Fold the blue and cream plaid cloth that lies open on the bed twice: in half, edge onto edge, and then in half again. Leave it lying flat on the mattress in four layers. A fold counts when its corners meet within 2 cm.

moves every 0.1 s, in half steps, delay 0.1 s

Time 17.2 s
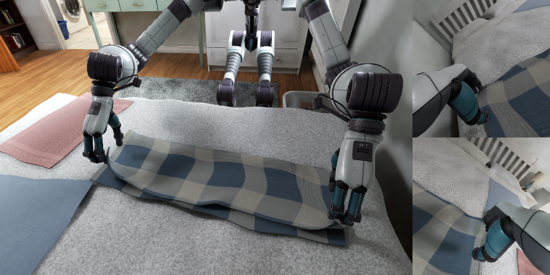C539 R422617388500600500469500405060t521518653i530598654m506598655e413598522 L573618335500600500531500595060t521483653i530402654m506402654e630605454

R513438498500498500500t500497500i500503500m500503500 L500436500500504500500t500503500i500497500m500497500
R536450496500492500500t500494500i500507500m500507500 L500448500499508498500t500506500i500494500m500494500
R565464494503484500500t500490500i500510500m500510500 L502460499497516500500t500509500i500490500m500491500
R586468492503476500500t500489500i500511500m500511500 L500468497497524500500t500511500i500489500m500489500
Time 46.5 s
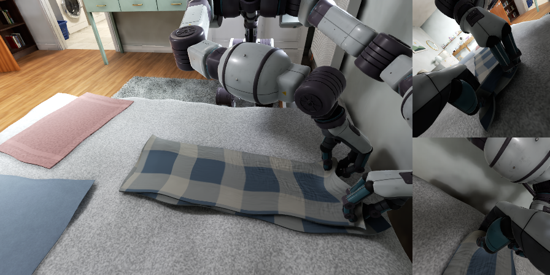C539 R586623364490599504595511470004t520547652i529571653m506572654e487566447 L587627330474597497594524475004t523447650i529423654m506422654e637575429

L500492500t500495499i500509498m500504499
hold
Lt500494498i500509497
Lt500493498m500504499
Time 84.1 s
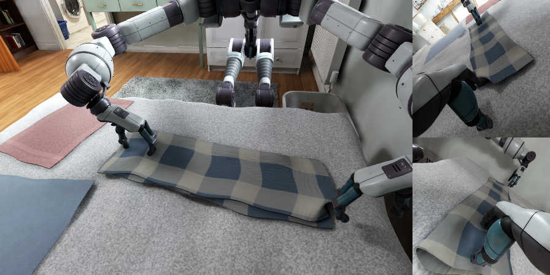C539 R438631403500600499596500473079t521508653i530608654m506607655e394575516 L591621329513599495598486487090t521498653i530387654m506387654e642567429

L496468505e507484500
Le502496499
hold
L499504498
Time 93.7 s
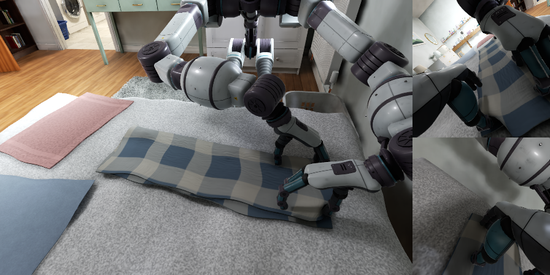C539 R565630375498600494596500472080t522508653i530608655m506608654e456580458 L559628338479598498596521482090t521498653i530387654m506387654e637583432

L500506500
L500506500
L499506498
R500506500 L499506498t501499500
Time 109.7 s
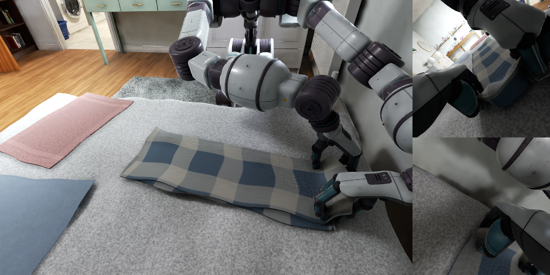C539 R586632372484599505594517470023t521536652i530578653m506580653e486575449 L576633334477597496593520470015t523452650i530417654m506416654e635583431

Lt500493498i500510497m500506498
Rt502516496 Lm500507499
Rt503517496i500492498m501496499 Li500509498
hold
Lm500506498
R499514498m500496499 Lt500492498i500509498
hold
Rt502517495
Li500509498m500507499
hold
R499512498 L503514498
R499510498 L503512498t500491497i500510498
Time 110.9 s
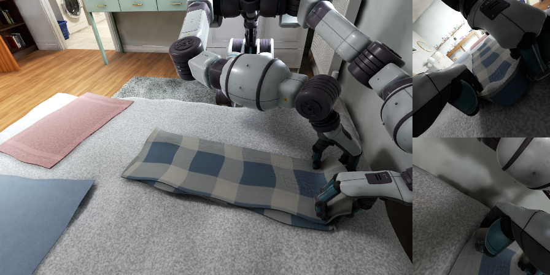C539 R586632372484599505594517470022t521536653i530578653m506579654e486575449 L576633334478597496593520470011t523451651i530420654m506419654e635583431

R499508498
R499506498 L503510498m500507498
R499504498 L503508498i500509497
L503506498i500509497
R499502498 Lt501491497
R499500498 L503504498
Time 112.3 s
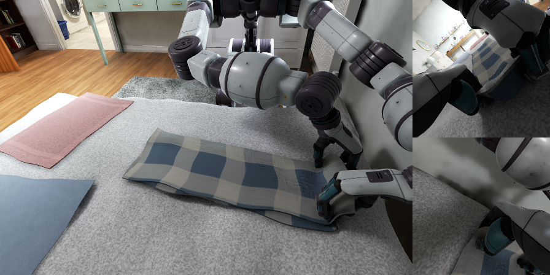C539 R586630372484599505594517470014t521542652i530576653m506576653e485574449 L576631334479598496593519470006t523449650i530424653m506422654e635582431

R496486501 L496486501
R494482502i500491498m500497499 L494480502
R491480502 L491476502501500502500
R491478502t501512496 L491476502
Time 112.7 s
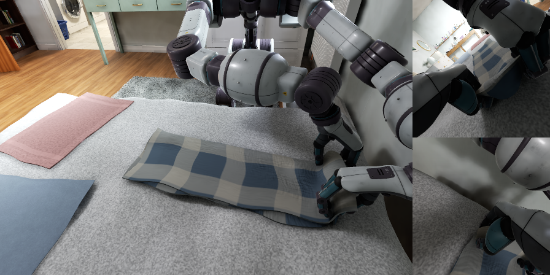C539 R584626372484599505594517470009t522545652i530574653m506575653e483573448 L575628334478598496593519470005t523449650i530424653m506423653e636581430

R491478502i500493498m500498500 L490476503
R490478503t501512497i500493498m500498500 L490478503
R490480503e489482498 L488482501
R491486502i499492498m500498500e492484499 L491488502
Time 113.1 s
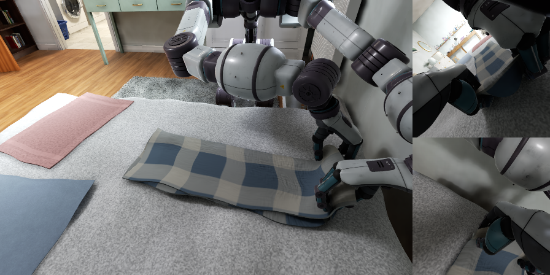C539 R582621372484599505594516470007t522546652i530573653m506573653e481570448 L573623334478598497593520470005t523449650i530424653m506423653e636579430

Rt501512496i499491498m500497500e497494500 L496494501i500507498
Ri499490497
Rt501513496i500490497
R500500500t501514496i500490497m501497499 Lt500492497m500504499
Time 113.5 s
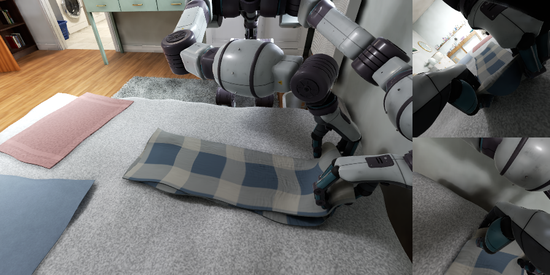C539 R582620372484599505594516470006t522546652i529573654m506571653e480569448 L572621334478597497593520470005t523449650i530424653m506423653e636579430

hold
Ri500489497
Rt501515495m500497499
L501500502
hold
Ri499489496m500497499
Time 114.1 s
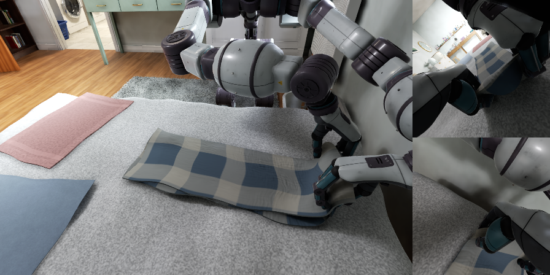C539 R582620372484599505594516470006t522546653i529573654m506571653e480569448 L572621335478597497593520470005t523449650i530424653m506424654e636579430

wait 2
R492488503m500497499 L494490502
R485476506 L485476506
R474460509t501516495 L473460510
R465452513 L465450513499500498500e506484498
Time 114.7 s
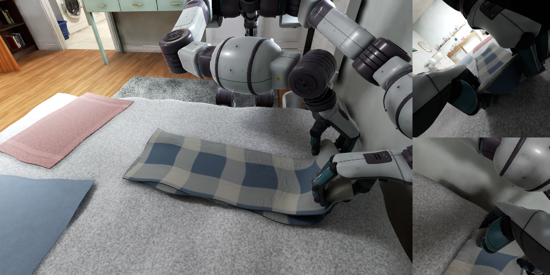C539 R579615374484599505594517470006t522546653i529573654m506570653e477568449 L569617336478598497593520470005t523449650i530424653m506424654e637578430

R455442516499500498500 L455442516e505480496
R445436520500500497500i500488496 L444438519499500498500e498480494
R438438521499500496500m500496498 L438438521499500496500
R434442521499500496500 L435442523498500494500
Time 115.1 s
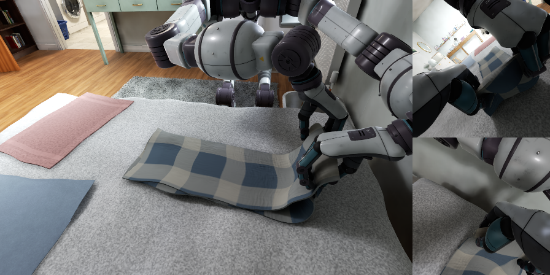C539 R568602378486599504594514470005t522546653i529573654m506570653e464563452 L558604340481598496594517470005t523449650i530424653m506424654e636574429

R431448524501500494500e429484525 L432448525498500494500t500491497
R429452525500500493500e427486529 L427452526500500493500
R426458527498500491500e425494533 L423458527500498493500
R421466528498498491500 L420464526497498492500
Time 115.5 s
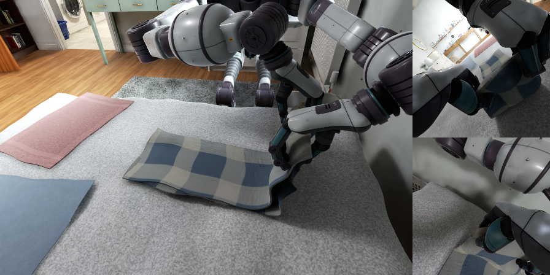C539 R552592383491600502595509470005t522546653i530573655m506570653e448561458 L543593345486599495595511471005t523449651i530424653m506424654e631569427

R420472526498498491500 L421474528498500491500m500504499
R421478528498500491500 L421478528498500491500e459478488
R427486526500500493500 L429484525498500491500i500508498e463478490
R438492523500500493500 L439490522497500492500
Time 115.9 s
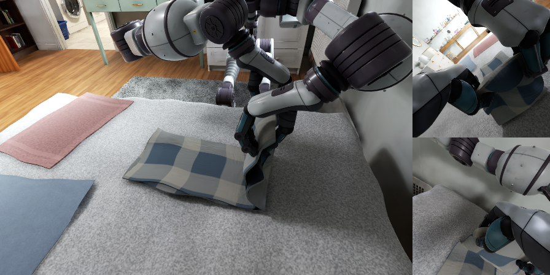C539 R536587389498600500596502471005t522547653i530574655m506570653e433563467 L527589351494600493596504471005t523449651i530424653m506425654e623565425

R452498516500500493500 L450496517498500494500t500490497
R462500513e467504526 L462500513499500496500
R479500508 L479500508
Lt500489496m500504498
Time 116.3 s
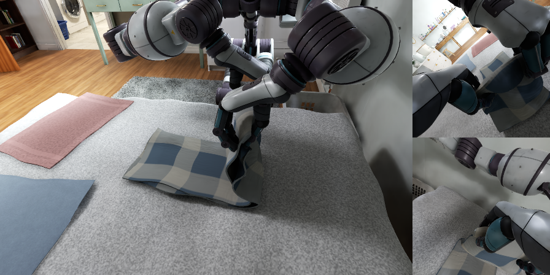C539 R528587392501600500596499470005t522547653i530574655m506570653e425565473 L518588354498600492596500471004t523449651i530424654m506425654e617564424

Li499509497
L502502499500500500500
hold
R500498500 L500498500m500504499
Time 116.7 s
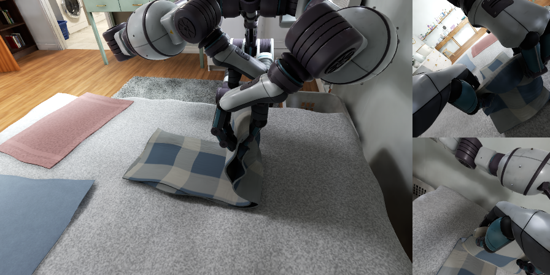C539 R528587392501600500596499470005t522547653i530574655m506570653e425565473 L518588354497600492596500471004t523449651i529424654m506425653e617564424

hold
R500498500499500498500 L500498500
hold
R500500500
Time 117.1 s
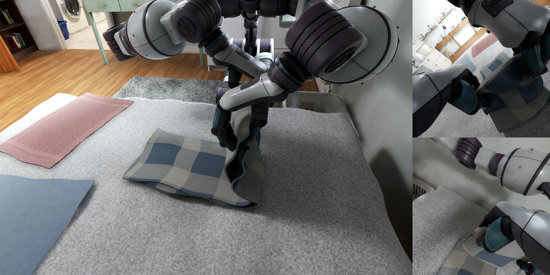C539 R528586392501600499596498470005t522547653i530574655m506570653e425565473 L518588354497600492596500471004t523449651i529424654m506425654e617564424

hold
L502500499
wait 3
R486500505500498497500 L485500506499498496500
R468502511501498494500 L468502511498498494500
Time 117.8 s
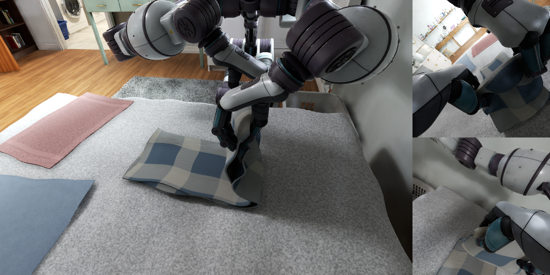C539 R528586392502600500596498471005t522547653i530574655m506571653e424565474 L518588354498600492596500471004t523449651i529424654m506425654e616564423

R449506518498498491500 L449506518497500492500
R439512522497500492500 L439510522498500491500
R432518525498500491500e447520556 L432516525497500490500e452490496
R429524528498498491500e446520562 L427522526497500490500e449490498
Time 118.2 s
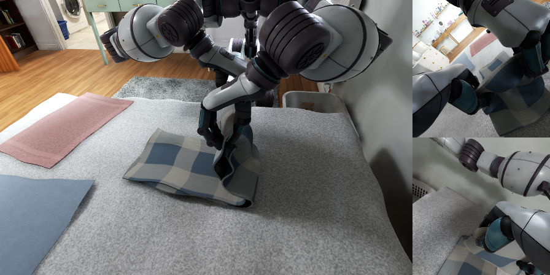C539 R517588396507600498596493472005t522547653i530574655m506571653e415570483 L508590358504599491596493472004t523449651i529424653m506425654e608562423

R427530526498500491500e450526564 L429528525498498491500
R430534527498500491500e455528563 L430534527497498492500
R433540524498500491500e459528562 L433540524497500492500
R435544523500498493500e465526560 L435544523497500492500
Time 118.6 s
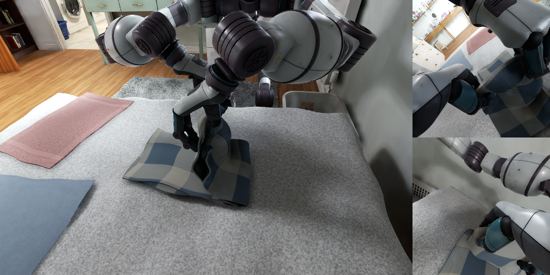C539 R502595401514599496595486472005t522547652i530574655m506571654e405576497 L493596363511599489595486473004t523449651i529424653m506425654e596563423

R437548522498498494500 L439548522498500494500
R441554521499500496500 L444552521498500494500
R447558522499500496500 L447556519499500496500
R450560520499500496500 L449558518498500497500
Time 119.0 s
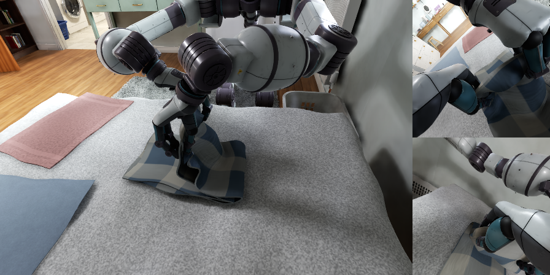C539 R489606406518598495594482473005t522547652i530574655m506571654e399581509 L480607368516598488594481473004t523449651i529424653m506425654e585566425

R456558518 L457556516
R463554514e486512535 L463554514499500498500
R471546511500500500500e489508528 L471546511
R477538509e494508522 L477538509
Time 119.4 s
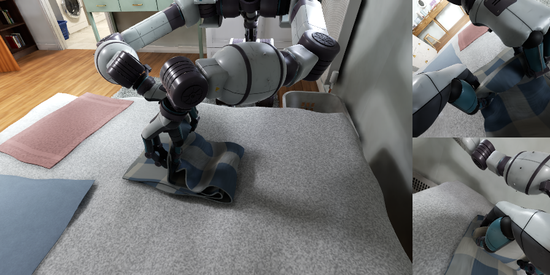C539 R480618409520598495594480473005t522547652i530574655m506571654e397585517 L471619371518598487594479473004t523449651i529424653m506426654e578571427

R482528506e496508515 L486528505
R488520504500500500500e497506510 L490520503
Re499504506 L496516501
hold
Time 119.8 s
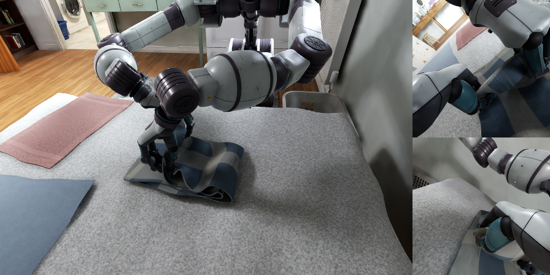C539 R477623411520598495594479473005t522547652i530574655m506571654e396586519 L468624373518598487594479473004t522449651i529424653m506425654e576573428

R500500500
hold
hold
hold
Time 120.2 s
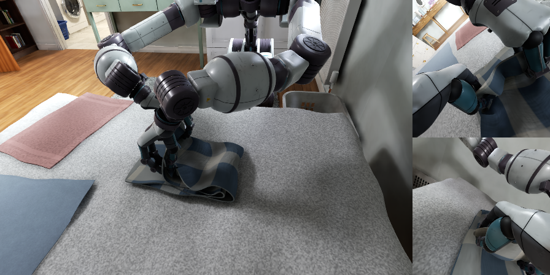C539 R477623411520598495594480473005t522547652i530574655m506571654e396586519 L468625373518598487594479473004t522449651i529424653m506425654e576573428

R500502500
hold
hold
hold
R497498500 L497498500
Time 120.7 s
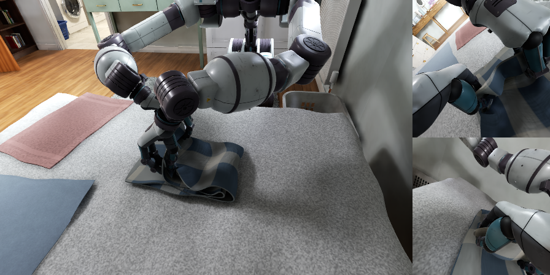C539 R477624411520598495594480473005t522547652i530574655m506571654e396586519 L468625373518598487594479473004t522449651i529424653m506425654e576573428

R494494502 L493494500
R491494504 L487492502
R489494505 L482492503
R488496507 L480496503
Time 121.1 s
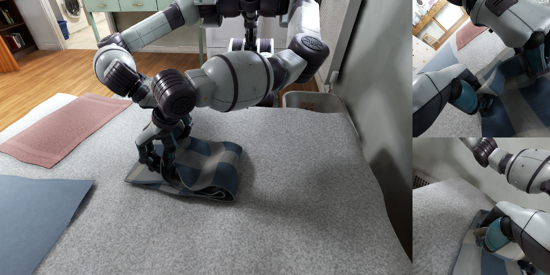C539 R475623411520598495594480473005t522547652i530574655m506571654e395586520 L466623373518598487594479473004t522449651i529424653m506425654e573572428

R486500505 L480500503
R486504505 L484504502
R489506505 L487506502
L491504502
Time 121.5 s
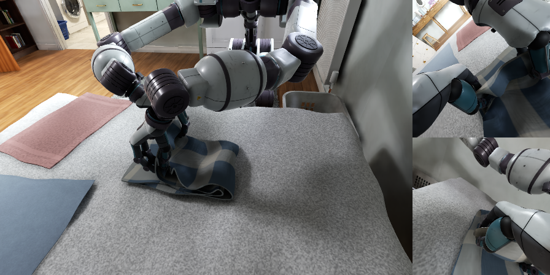C539 R472623412520598495594480473005t522547652i530574655m506571654e395585522 L462624373518598487594479473004t523449651i529424653m506425654e569572429

R498502501
hold
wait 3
L500502500
hold
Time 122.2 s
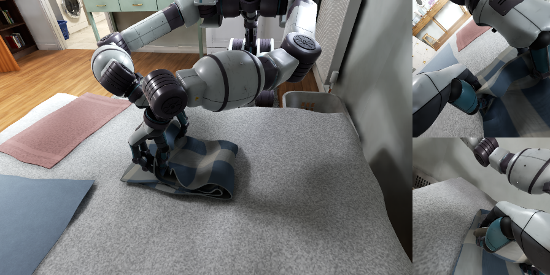C539 R472623413520598495594480473005t522547652i530574655m506571654e395586522 L462624373518598487594479473004t523449651i529424653m506425654e569572429

hold
hold
R496502501 L496502501501500502500
R492504503500500503500t500511496i500489496m501497499 L491502502502500503500t500493498i500507499m500503499
R491504504501500504500t500500499i500497498m500502500 L491502502504500505500t499505500i501501500m500498500e500498500
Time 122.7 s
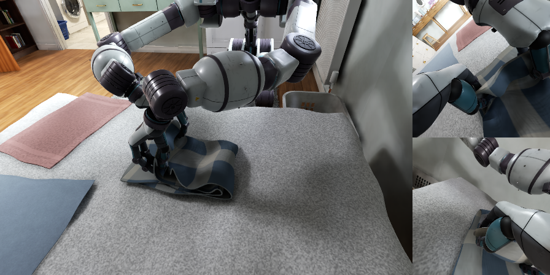C539 R472624413520598495594480473005t522547652i530574655m506571654e394585522 L461624374517598488594480473004t523449651i529424653m506425654e568572430

R492500503502500509500t499496501i500499500m500502501 L494498502503500508500t499510502i501500501
R496498501504500512500t499492501i500503500m500506501 L496498501503500510500t499514501i501496500m500495500
R497498500504500512500t500495501i500501500m500504501 L496498501502500513500t499510502i500499501m500499501
R498500501505500514500t500493500i500505500m500506500 L496498501503500515500t500507500i500496500m500496500
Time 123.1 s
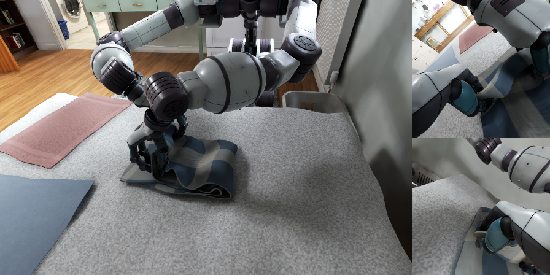C539 R470624413513599496595487473015t521540654i530576655m506575655e394584521 L459624374511599490595486473018t521460653i530422654m506422654e571574429

R497498502505500516500t500497500i500501500m500501500e500476483 L497498502505500516500t500502500i500499500m500499500
R498496501504500519500t500495500i500504500m500503500 L497498502506500518500t500504500i500495500m500495500
R497494502506500518500t500499500i500501500m500501500 L499494498506500518500t500501500i500499500m500499500
R498496501506500518500t500497500i500504500m500504500 L498494501506500518500t500504500i500496500m500496500
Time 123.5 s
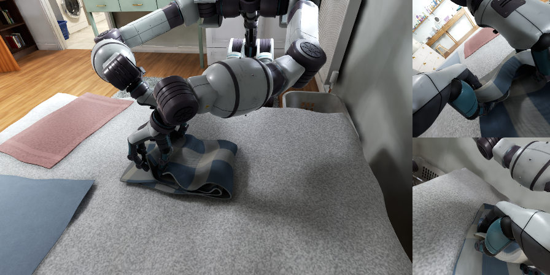C539 R469623414501600500596499472024t521535654i530580655m506579655e395579517 L458623374499600493596499472026t521465653i530419655m506419654e575578429

R496496501506500518500t500501500i500501500m500501500 L497496502506500518500t500501500i500499500m500499500
R497494500505500516500t500497500i500503500m500504500 L498496501506500518500t500504500i500496500m500495500
R497494500505500516500t501500500i500500499m500501500 L497496500505500516500t500501500i500499500m500499500
R498496501505500516500t500496500i500503500m500504500 L497494500503500515500t500504500i500496500m500496500
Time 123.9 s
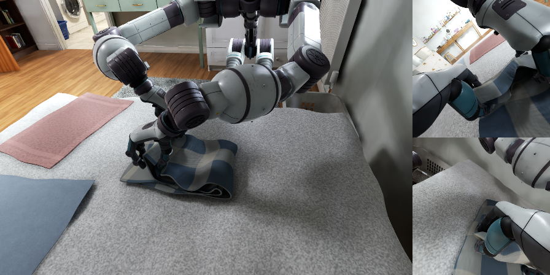C539 R467622414488599504595512472028t521534654i530582655m506582655e396577513 L457622375486599497595513473032t521468653i530416655m506415654e579584430

R497494500503500515500t500500499i500501500m500501500 L497494502503500515500t501501500i500499500m500499500
R497496500504500512500t500497500i500504501m500504500 L498496501502500513500t501505500i500496500m500496500
R498496501503500510500t500499500i500501500m500501500 L497496500503500510500t500501500i500499500m500499500
R497498502t500496500i500504500m500504500 L496496501502500506500t500505500i500496500m500496500
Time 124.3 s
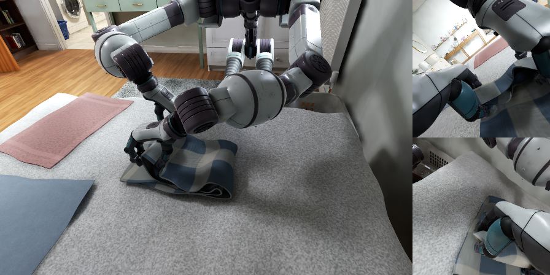C539 R466621414478597507593523473033t521532653i530585655m506585655e397575510 L456621375476597499594523473038t521471653i530413655m505413654e581588430

R497498502501500504500t500493500i500506500m500506500 L494498502502500503500t500507500i500494500m500494500
R496500501t500490500i500509500m500509500 Lt500510500i500490500m500490500
Rt500489500i500511500m500510500 Lt500511500i500489500m500489500
R500500500t500489500i500511500m500511500 Lt500511500i500489500m500489500
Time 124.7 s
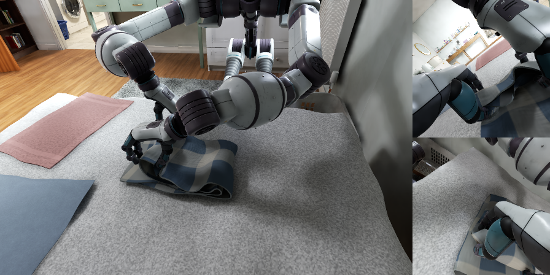C539 R466621414475597507593526473048t521524653i530592655m506593655e397575510 L455620375474597501593525473054t521479653i530405655m505405654e581588431

Rt500490500i500510500m500510500
hold
hold
hold
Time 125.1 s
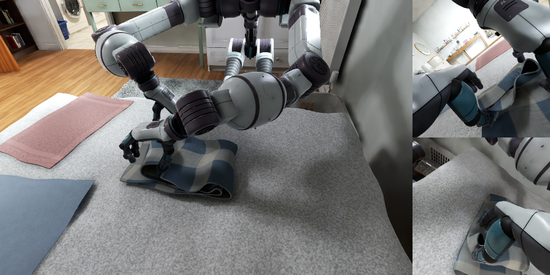C539 R466621414475597507593526473071t521513653i530604655m506604655e397575510 L455620375474597501593525473072t521488653i530396655m505396654e581588431

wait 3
L506492498500500503500
L513486498499500506500
L520480497500500507500e528500494
L525478497
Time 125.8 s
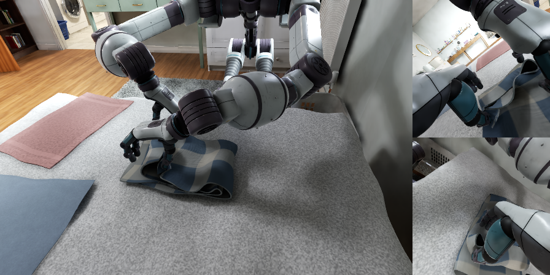C539 R466621414475597507593526473071t521512653i530604655m506604655e397575510 L457618375472596501592528473072t521488653i530396655m505396654e585589430

L532480494501500504500
L538490497502500506500
L537502500
L534512502502500503500
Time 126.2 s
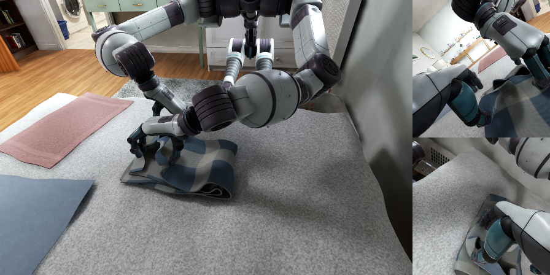C539 R466621414475597507593526473071t521512653i530604655m506604655e397575510 L464615374468595501591531474072t521488653i530396655m505396654e592591430

L524518505504500505500
R500500500 L518518504502500506500
L508512504
hold
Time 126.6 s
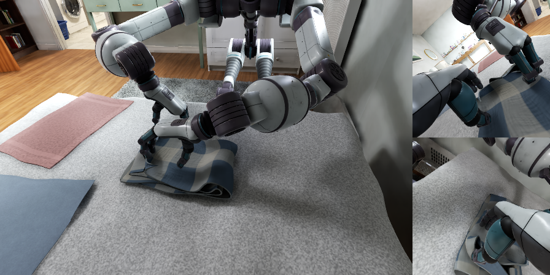C539 R466621414475597507593526473071t521512653i530604655m506604655e397575510 L469618375465593502590535474072t521488653i530396655m505396654e597595431

hold
hold
hold
hold
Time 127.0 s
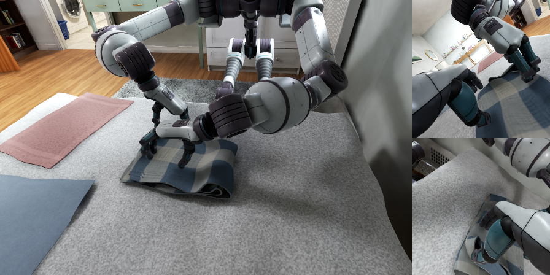C539 R466621414475597507593526473071t521512653i530604655m506604655e397575509 L469618375465593502590535474072t521488653i530396655m505396654e597595431

hold
hold
R490498503502498506500
R479498505504498512500
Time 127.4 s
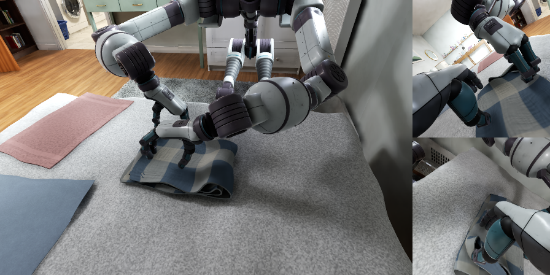C539 R466621415475597507593526473071t521512653i530604655m506604655e397574509 L469618375465594502590535474072t521488653i530396655m505396654e597595431

R473498507505500514500
R468498511506500515500
R464496512503500515500
R461496511503500510500e489484513
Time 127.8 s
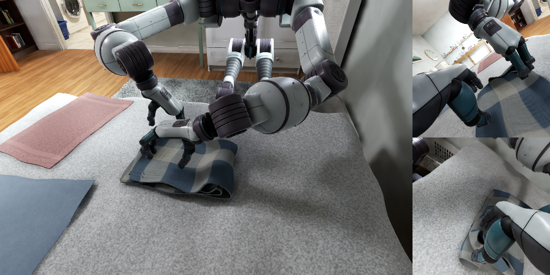C539 R459621417465593510589537475071t521512653i530604655m506604655e397572510 L469618375465594502590535474072t521488653i530396655m505396654e597595431

R458498514502500506500e487484519
R455500513
R455500513
R456500515
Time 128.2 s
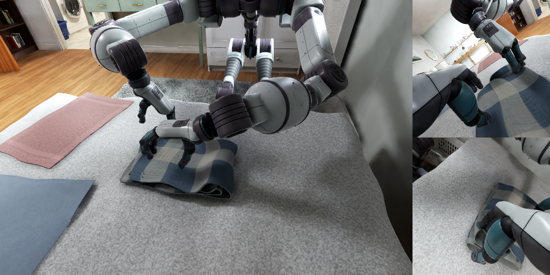C539 R450620419461591511588540475071t521512653i530604655m506604655e394570515 L469618375465594502590535474072t521488653i530396655m505396654e597595431

R455500513
R455498513
R457494512500500500500
R458490514499500496500
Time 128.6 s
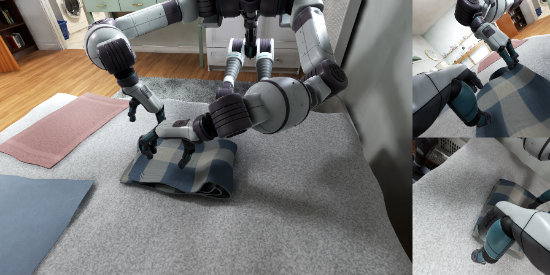C539 R440620422461592511588540475071t521512653i530604655m506604655e391569521 L469618375465594502590535474072t521488653i530396655m505396654e597595431

R458480514498500494500
R459470512498500491500e485482531
R466456510497500490500
R470446507496500488500
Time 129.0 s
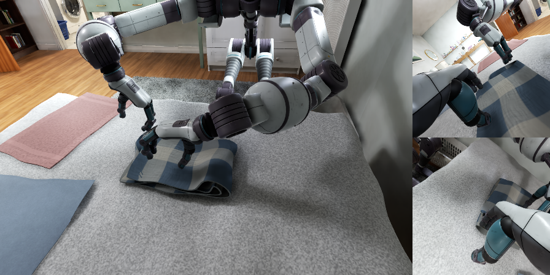C539 R431615425466594510590535475071t521512653i530604655m506604655e388566527 L469618375465594502590535474072t521488653i530396655m505396654e597595431

R479448505497500490500
R485460503498500491500
R491480502
R496494501
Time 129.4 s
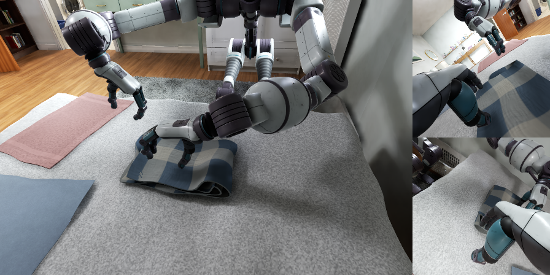C539 R428605426474596507593527474071t521512653i530604655m506604655e387564530 L469618375465594502590535474072t521488653i530396655m505396654e597595431

hold
hold
hold
hold
hold
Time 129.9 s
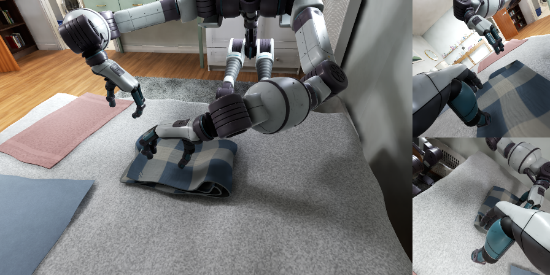C539 R427605426473596508593528474071t521512653i530604655m506604655e387564530 L469618375465594502590535474072t521488653i530396655m505396654e597595431

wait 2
R491502482498500497500t500504500i500499500m500498500
R484502462497502492500t500505500i500496500m500495500
R478504449494502485500m500495500e507504480
R474504447491502477500i500495500
